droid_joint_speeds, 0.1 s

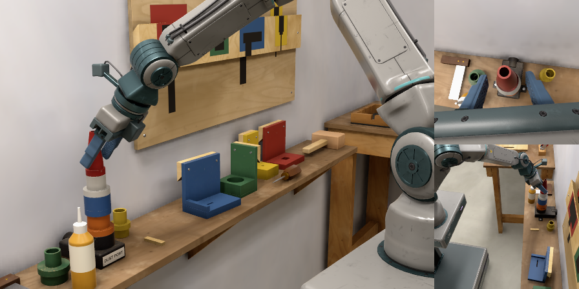R joints 17 33 51 106 -67 28 -124, 632 221 219, 55 19 -81, 33 -94 0, 57. Torso joints 474. Camera -246 876 512, 64 -73 -25, -76 -65 -1

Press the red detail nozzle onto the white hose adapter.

[0.53, -0.51, 0.50, 0.34, 0.55, 0.02, -0.33, 0.34, 0.000]
